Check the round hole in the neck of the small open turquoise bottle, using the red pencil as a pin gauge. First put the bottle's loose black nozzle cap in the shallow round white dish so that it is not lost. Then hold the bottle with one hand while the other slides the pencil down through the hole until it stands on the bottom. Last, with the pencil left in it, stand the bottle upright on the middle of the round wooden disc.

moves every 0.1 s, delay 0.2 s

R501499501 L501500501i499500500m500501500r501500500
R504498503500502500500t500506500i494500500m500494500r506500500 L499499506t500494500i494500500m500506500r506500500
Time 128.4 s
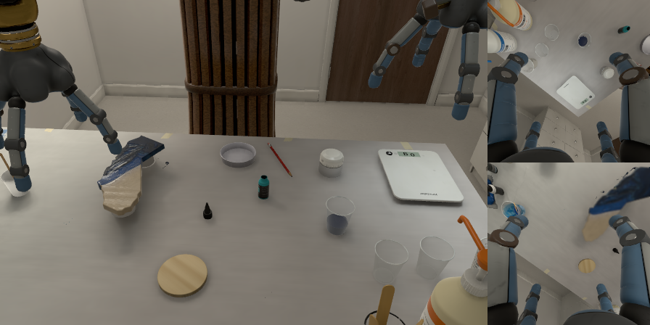C536 R418597397500600500600500494195t500390679i609500679m500609679r391500679e362539485 L591574415500600500400500507195t500610679i610500679m500390679r390500679e504522469

R510497505500505500500t500512500i489500500m500489500r511500500 L495498513t500488500i488500500m500512500r512500500
R521500508500509500500i489500500m500489500r511500500 L488496524t500489500i488500500m500512500r512500500
R533506512500514500500t500509500i489500500m500489500r511500500 L482495536t500491500i489500500m500511500r511500500e473497515
R541513514500517500500t500506500i489500500m500489500r511500500e515504489 L479494543t500494500i489500500m500511500r511500500e470495519
R544517515500518500500t500505500i489500500m500489500r511500500e517505488 L478494544t500495500i489500500m500511500r511500500e469497520
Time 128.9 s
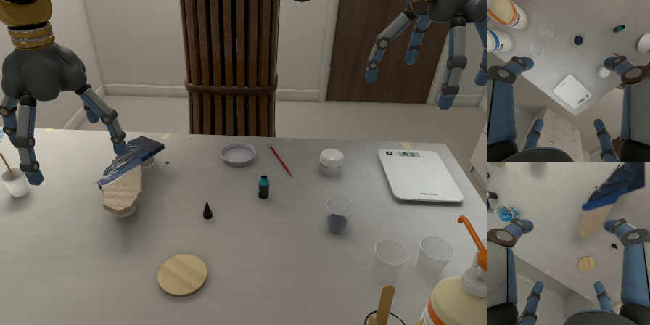C536 R427598400500600500598500480175t500403679i597500679m500597679r403500679e364539483 L586573425500600500400500507173t500597679i596500679m500404679r404500679e496521473

R544521515500518500500t500505500i489500500m500489500r511500500e517509487 L482495537t500495500i489500500m500511500r511500500e476499516
R544523515500519500500t500507500i489500500m500489500r511500500e518511487 L488497526t500493500i489500500m500511500r511500500e484500511
R544525515500519500500t500508500i489500500m500489500r511500500e518512488 L494499515t500492500i489500500m500511500r511500500
R544525515500519500500t500508500i489500500m500489500r511500500e522513486 L498499506t500491500i489500500m500512500r511500500
R543526515500519500500t500508500i489500500m500489500r511500500e523514486 Lt500491500i489500500m500512500r512500500
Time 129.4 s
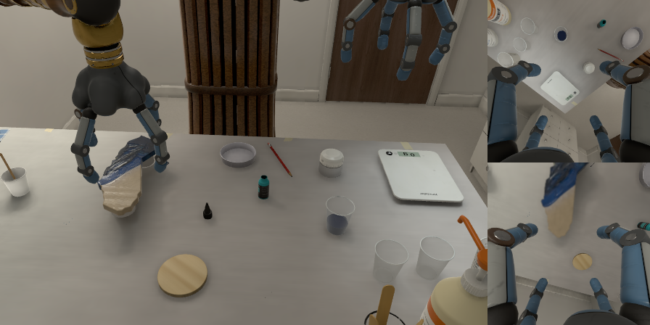C536 R451610408499600500584500446148t500413679i580500679m500580679r420500679e373542477 L578571441500600499400501507147t500587679i580500679m500420679r420500679e484519482

R542527514500519499500t500509500i489500500m500489500r511500500e523513487 Lt500491500i488500500m500512500r512500500
R540529514500518499500t500509500i488500500m500488500r512500500 Lt500491500i488500500m500512500r512500500
R538531514499518499500t500509500i488500500m500488500r512500500 Lt500491500i488500500m500512500r512500500
R533533512499518500500t500509500i488500500m500488500r512500500 Lt500491500i488500500m500512500r512500500
R528536510500518500500t500511500i487500500m500487500r513500500e521520491 Lt500489500i488500500m500512500r512500500
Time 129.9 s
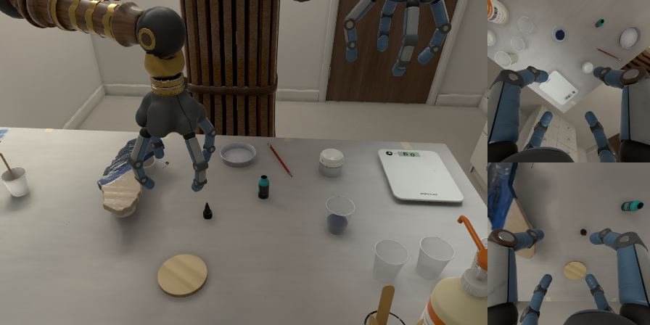C536 R473626415500600500560500420118t500426679i564500679m500564679r436500679e385549470 L578571441500600500400500507116t500573679i563500679m500438679r437500679e484519482

R519531507500515499500t500512500i487500500m500487500r513500500 Lt500488500i487500500m500513500r513500500
R511522505499510499500t500512500i487500500m500487500r513500500 Lt500488500i487500500m500513500r513500500
R504512503500505499500t500513500i487500500m500487500r513500500 Lt500487500i494500500m500506500r506500500
Rt500513500i487500500m500487500r513500500 Lt500487500i494500500m500506500r506500500
Rt500513499i487500499m500487499r513500499 Lt500487500
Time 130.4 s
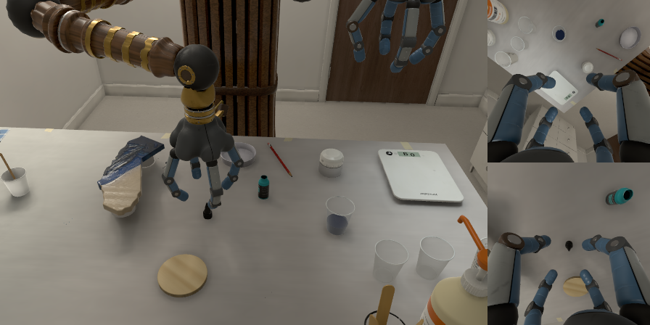C536 R482641418500600500540500408082t500444679i545500679m500545679r455500679e392557468 L578571441500600500400500507081t500556679i545500679m500455679r455500679e484519482

R500499501499500500500t500513499i486500499m500486499r513500499 Lt500496499i492500498m500508498r508500498
Rt500513500i494500500m500494500r506500500 Lt500488495i479500492m500521492r521500492
Rt500512500i495500500m500495500r505500500 Lt500497499i497500499m500503499r503500499
Rt500511500i496500500m500496500r504500500 Lt500489497i490500496m500510496r510500496
Rt500503499i493500498m500493498r507500498 Lt500502503i511500504m500488504r489500504
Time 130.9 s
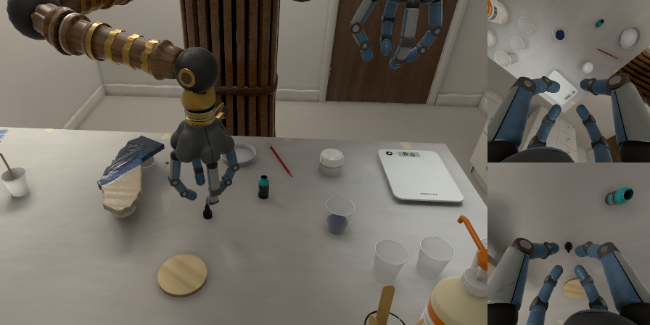C536 R482641418500600500539500408047t500464679i531500679m500531679r469500679e391557468 L578571441500600500400500507050t500539676i531500675m500470675r470500675e484519482

R501498501t500511494i479500490m500479490r521500490 L500499502r491500503
Rt500504500i499500500m500499500r501500500
Rt500508498i491500496m500491496r509500496
Rt500513494i484500490m500484490r516500490 Lt500501500
R500499501t500499502i507500503m500507503r493500503
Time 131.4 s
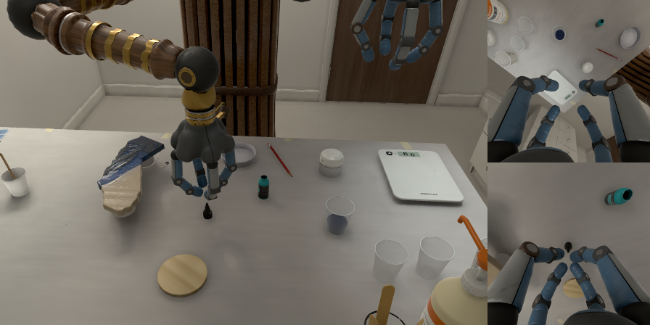C536 R482641418500600500539500408026t500475677i520500676m500520676r480500676e391557468 L578571441500600500400500507063t500541679i541500679m500459679r459500679e484519482

R500500501r488500506
R499506501t500491506
R499513501
R500523501e504514499
R500530502e504515499
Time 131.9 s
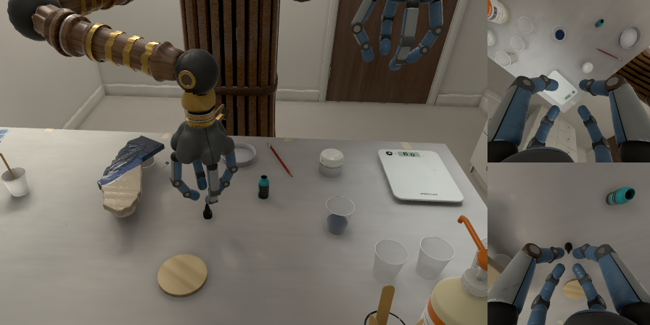C536 R482644418500600500539500408033t500474679i526500678m500526678r474500679e391559468 L578571442500600500400500507064t500542679i541500679m500458679r459500679e484519482

R500529502
R499522501
R500512500500500500500
R500506501
R500502501
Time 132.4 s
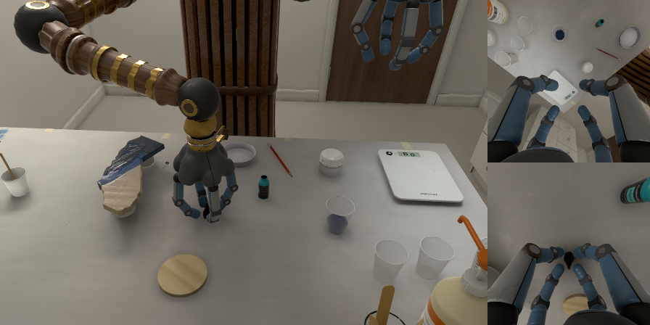C536 R482657418500600500539500408034t500473679i526500679m500526679r473500679e393566468 L578571441500600500400500507064t500542679i541500679m500458679r459500679e484519482

R500500501
hold
Rt500504500i497500500m500497500r503500500
Rt500505500i496500500m500496500r505500500
Rt500506500i495500500m500495500
Rt500506500i495500500m500495500r505500500
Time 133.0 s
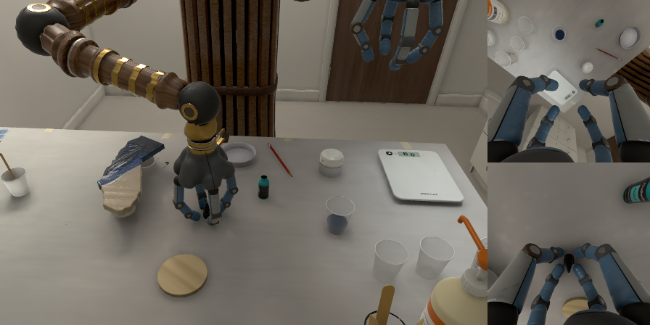C536 R482658418500600500539500408029t500476679i525500679m500525679r475500679e393567468 L578571441500600500400500507064t500542679i541500679m500458679r459500679e484519482

Rt500505500i495500500m500495500r505500500
Rt500506500i495500500m500495500r505500500
Rt500506500i495500500m500495500r506500500
Rt500500499i499500499m500500499r503500499
Rt500504497i494500497m500493496r506500497
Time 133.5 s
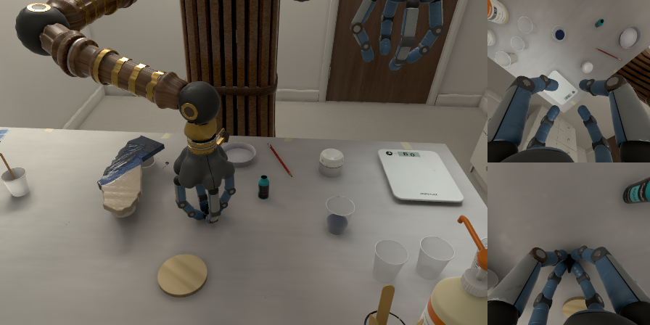C536 R482657418500600500539500408018t500483680i519500680m500520680r481500680e393566468 L578571442500600500400500507064t500542679i541500679m500458679r459500679e484519482

Rt500508495i489500494m500488493r510500494
Rt500511494i485500492m500485492r513500492
hold
Rt500509495
hold
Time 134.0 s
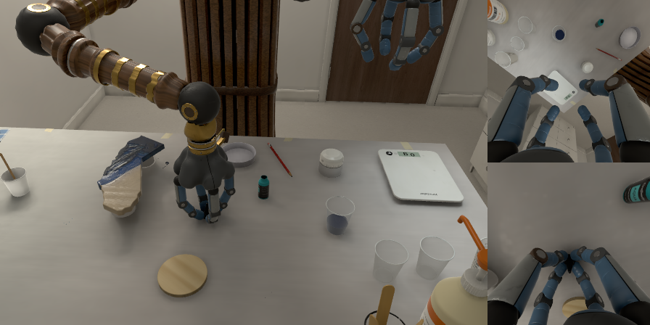C536 R482658418500600500539500408016t500484679i518500679m500519679r483500678e393567468 L578571441500600500400500507064t500542679i541500679m500458679r459500679e484519482

hold
R501493503500499500500
R502485507500498500500
R504478517500496500500e497486500
R507474527500493500500
R511477538500490500500
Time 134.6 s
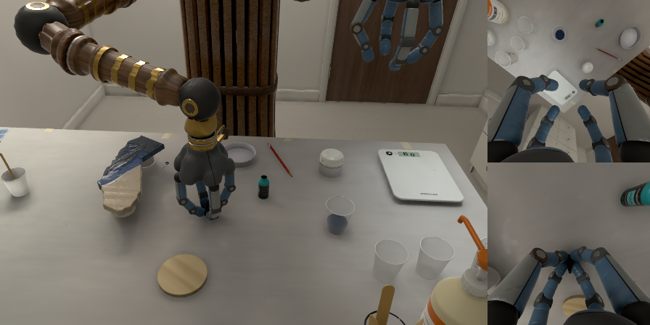C536 R483654420500600500541500409016t500484679i518500679m500519679r483500678e391563468 L578571441500600500400500507064t500542679i541500679m500458679r459500679e484519482

R513482545500489500500
R513487549501489500500e501491500
R514489550501489500500
R514491550501489500500
R514494551501489500500e506498498
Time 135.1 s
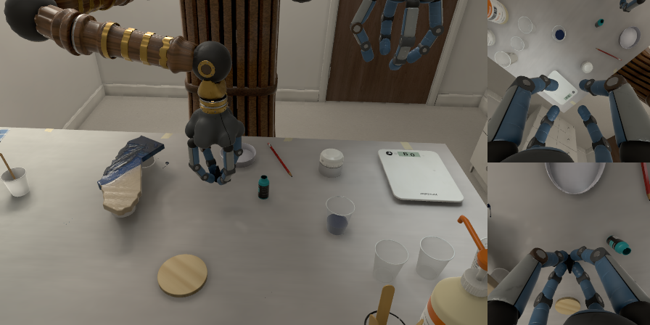C536 R489643442500600499558500418016t500484679i518500679m500519679r483500678e389556468 L578571441500600500400500507064t500542679i541500679m500458679r459500679e484519482

R514496551501489500500
R514500550501489500500
R513506545501489500500i486501492m500485492r512501493
R511513538501490501500e515508495
R508514526501493500500e512506496
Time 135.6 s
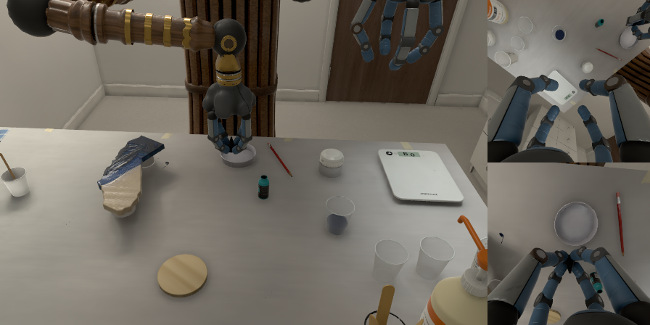C536 R496642469500600499574499432016t500484679i518500679m500519679r483500678e394557467 L578571442500600500400500507064t500542679i541500679m500458679r459500679e484519482

R504512515500496500500e506506498
R501507507500498500500e501506499
hold
hold
hold
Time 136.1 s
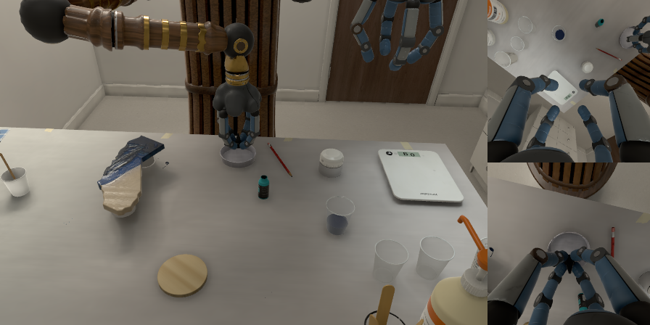C536 R499648479500600500580500440016t500484679i518500678m500519679r483500678e398559466 L578571441500600500400500507064t500542679i541500679m500458679r459500679e484520482

R501503501
R501508501
R500512500
R500515500501499499500
R500514501
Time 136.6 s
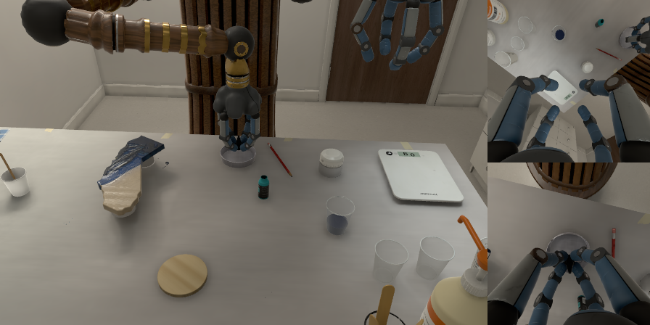C536 R499651479500600500580500440016t500484679i518500678m500519679r483500678e399561466 L578571441500600500400500507064t500542679i541500679m500458679r459500679e484520482

R500511501500500500500
R500507501
R500504501
Ri487501493m501485492r512502494
Rt500506497i490501495m501489495r509501496
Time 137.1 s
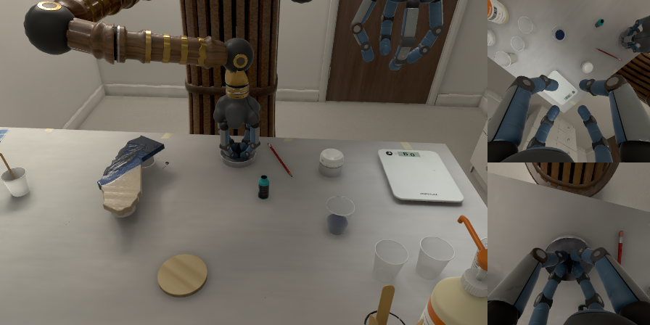C536 R499657479500600501580500440016t500484679i518500678m500519679r483500678e398565466 L578571441500600500400500507064t500542679i541500679m500458679r459500679e484520482

Rt500502499i497500498m500496498r503500498
Rt500499500i501500500m500501500r500499500
Rt500499500i501500500m500501500r499500500
Rt500498500i501500500m500502500r498500500
Rt500498499i502500499m500502499r497500499
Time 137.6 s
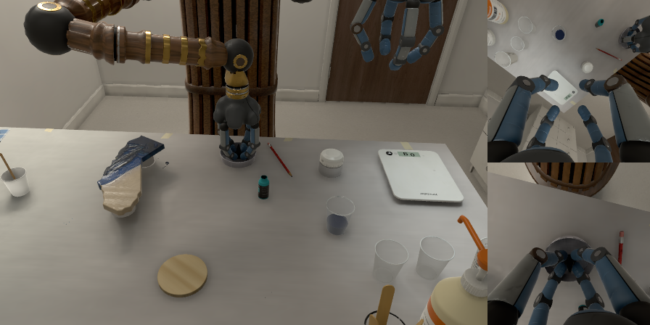C536 R499657479500600501580500440019t500483679i520500679m500521679r481500679e398565466 L578571441500600500400500507064t500542679i541500679m500458679r459500679e484520482

Rt500493499i505500499m500506499r494500499
Rt500494500i505500500m500505500r495500500
Ri503500501m500502501
hold
hold
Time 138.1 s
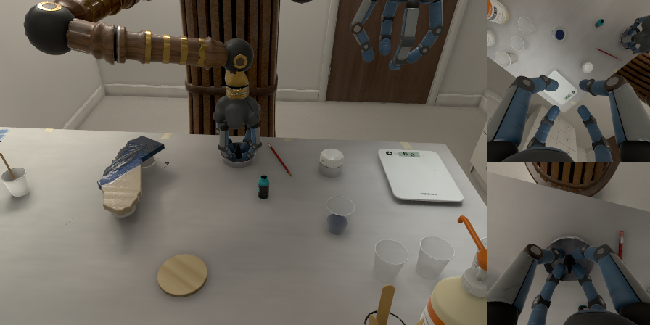C536 R499657479500600501580500440030t500476679i525500679m500526679r476500678e398565466 L578571441500600500400500507064t500542679i541500679m500458679r459500679e484520482

hold
R500491501
R502482502t500501500i498500500m500498500r502500501e500488500
R508472504500498500500t500503499i495500498m500495498r503500499e508484498
R517467506499496500500t500501500i499500500m500498500r501500500e515482495
R530470510499494500500r501500500e530486493 Le501505499
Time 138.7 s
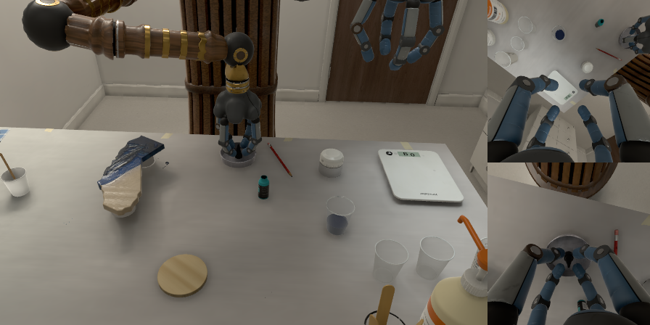C536 R501649480501600501581500441027t500477679i523500679m500523679r476500679e400561465 L578571441500600500400500507064t500542679i541500679m500458679r459500679e484519482

R541475513500492500500i501500501e542490492
R544488515500492501500e547496493 Le502501498
R541498514500492500500e544501496
R529505510500494500500
R517505506499496499500
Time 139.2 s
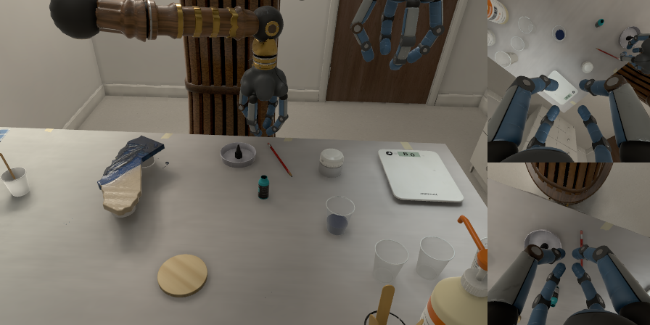C536 R521640486500600500588500453026t500477679i523500679m500523679r477500679e421556462 L578572442500600500400500507064t500542679i541500679m500458679r459500679e484520482

R506505504
L499499502
hold
hold
R500505501
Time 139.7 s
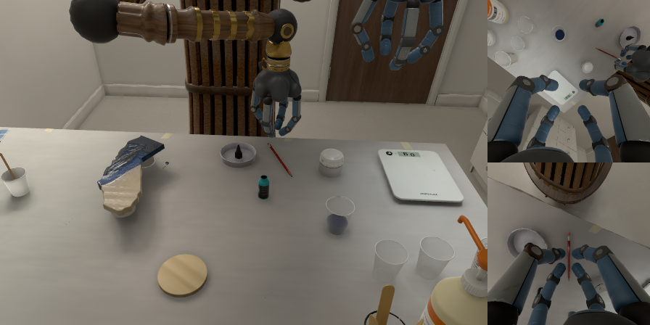C536 R525642487500600499590500456026t500477679i523500679m500523679r477500679e426558462 L578571442500600500400500507064t500542679i541500679m500458679r459500679e484519482

R500512500501500500500
R500522500
R499528500e502516501
R499527501e502515501
R500522502e502513501
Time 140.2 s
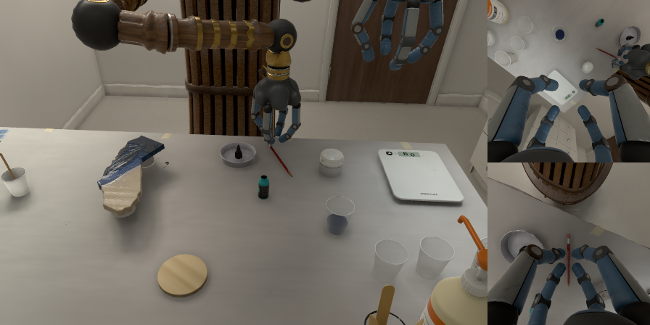C536 R525651487500600501590500456026t500477679i523500679m500523679r477500679e426563462 L578571442500600500400500507064t500542679i541500679m500458679r459500679e484519482

R499515502
R499506500
hold
hold
Rt500502500i497500500m500497500r503500500
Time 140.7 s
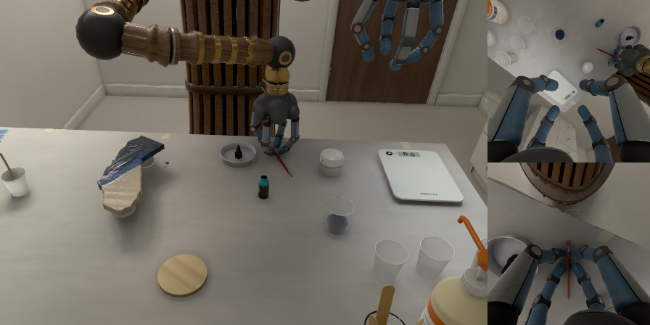C536 R525658487500600500590500456026t500477679i523500679m500522679r477500679e427567462 L578571442500600500400500507064t500542679i541500679m500458679r459500679e484519482

Rt500505500i494500500m500495500r505500500
Rm500494500r505500500
Rt500505500i494500500m500494500r505500500
Rt500505500i494500500m500494500r505500500
Rt500505500i494500500m500494500r505500500
Rt500505500i494500500m500494500r506500500
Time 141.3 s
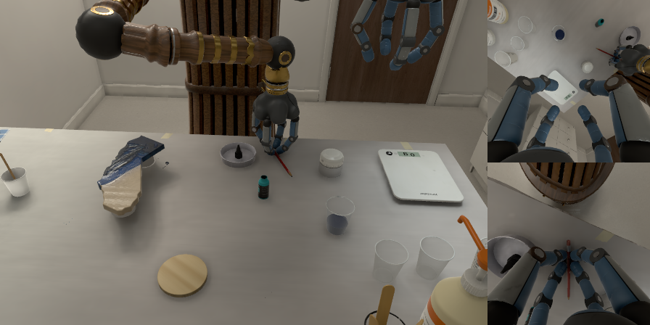C536 R525658487500600500590500456014t500483679i516500679m500516679r483500679e427567462 L578571442500600500400500507064t500542679i541500679m500458679r459500679e484519482

Rt500505500i494500499m500494499r506500499
Rt500503498i493500496m500493496r506500496
Rt500504496i491500494m500491494r508500494
hold
Rr506501497
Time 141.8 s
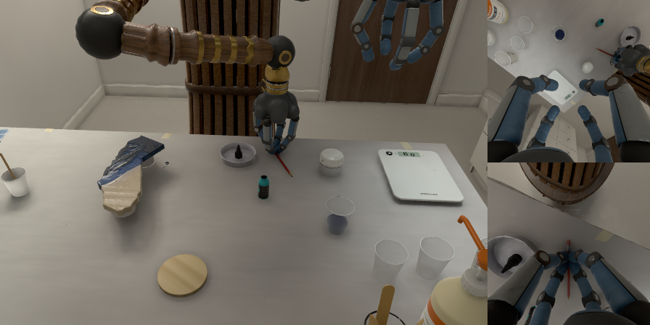C536 R525658487500600500590500456005t500487679i512500680m500512680r488500679e427567462 L578571442500600500400500507064t500542679i541500679m500458679r459500679e484519482

Rt500503499r506501497
hold
hold
Rt500504498r507501496
Ri491501495m500491495r508501496
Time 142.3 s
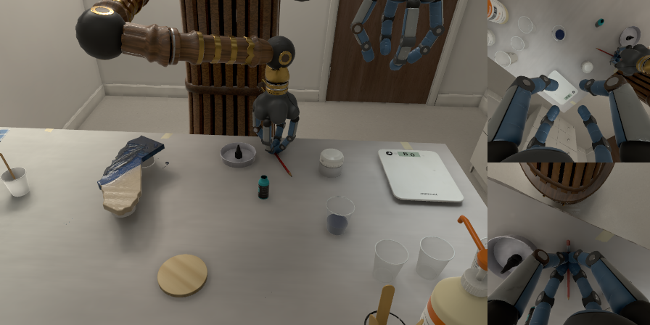C536 R525658487500600500590500456003t500488678i511499678m500511678r488499678e427567462 L578571442500600500400500507064t500542679i541500679m500458679r459500679e484519482

Rt500505497i490501494m500490494r509501495
Rr510500495
hold
Rt500506497i489500493m500489493r510500494
R500499501t500503499i493500496m500493496r506501497
hold
Rt500504498i491500495m500491495r508500496
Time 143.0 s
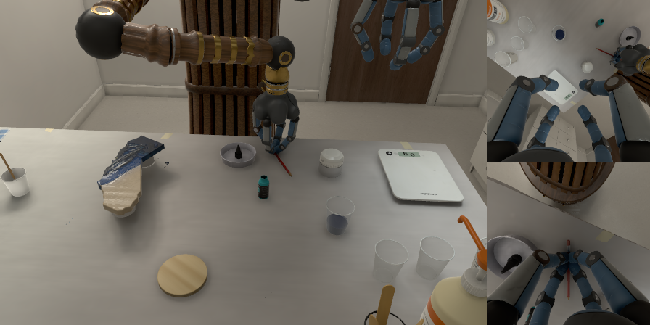C536 R525658487500600500590500456003t500489677i511500678m500511678r489499678e427567462 L578571442500600500400500507064t500542679i541500679m500458679r459500679e484519482

Rt500505497i490501495m500490495r509500495
Rt500506497i489501494m500489494r510500494
Rt500506496i488500493m500488493r511501493
Rt500507496i487500492m500487492r513501493
Rt500508495i486501491m500486491r514500492
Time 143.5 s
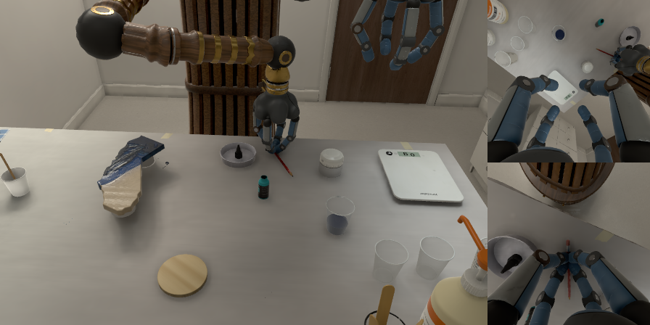C536 R526658487500600500590500456002t500489678i510500678m500511679r488499678e427567462 L578571442500600500400500507064t500542679i541500679m500458679r459500679e484519482

Ri485501490m500484490r515500491
R499498501t500509495i484500490m500483490
R499493501501501500500t500510494i483500489m500482489r517501489 L498502501498502500500
R499485500502502499500i482500488m500481488r518501488 L495505502497505501500
R497476497505504497500t500511493i480501487m500480487r519501488 L491510502495509502500
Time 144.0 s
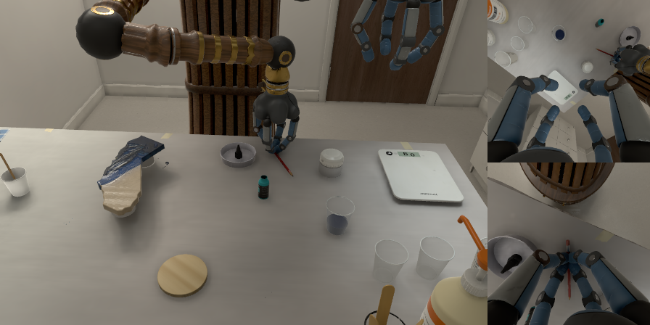C536 R525657487500600501590500456002t500489677i510500678m500510678r489499678e426566462 L578571441500600500400500507064t500542679i541500679m500458679r459500679e483519483

R495470494508507496500t500512492r520501487e476496501 L489514502492513502500
R492468490511509494500t500513492i478501486m500479486r521501486e467498502 L487517502491515502500
R490469488512511493500i477500485m500478485r522501486 L486518502491515502500
R489471486513511493500t500514492i476500484m500476484r523501485 L487519502491515503500e494502505
R489471484514511493500t500502499i493500496m500492496r507501497 L487517501491516503500e495511498
